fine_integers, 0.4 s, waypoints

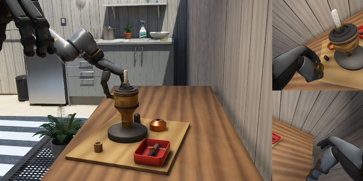R 505 9 352, 0 0 -100, 100 0 0, 96, tips 17 -13 122, 29 106 123, 6 107 125, -18 107 121. L 368 524 122, 1 0 -100, -76 -64 0, 29, tips 17 -23 123, 25 -69 125, 6 -68 125, -14 -63 121. Base. Camera 914 -341 398, -45 85 -25, 89 46 -2
50500,946,35180,22214,22211,0,9600,1684,-1273,12193,2906,10597,12349,560,10701,12461,-1797,10680,12108,36829,52352,12231,-28484,13233,-116,2885,1663,-2317,12344,2549,-6865,12462,560,-6839,12479,-1399,-6292,12136,0,0,0

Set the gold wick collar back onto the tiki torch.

50553,1025,35161,22202,22204,18,9600,1682,-1267,12194,2905,10594,12350,560,10697,12462,-1797,10676,12109,38620,50814,22887,-30979,5414,104,1387,1771,-3340,12141,2456,-6147,12287,560,-6428,12366,-1407,-6283,12139,-8,0,4
